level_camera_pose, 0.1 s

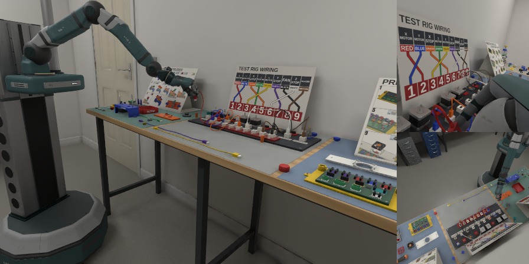R -15 158 1230, 49 79 36, 82 -27 -51, 3, tips 15 34 124, 15 60 126, 7 45 63. Base. Camera 297, 1 27 96, 100 -3 0
R496540557549579536582473449003t500500500i500500500m500500500 B500500500

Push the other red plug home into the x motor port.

R500540560554572544577478440000t501510497i502490496
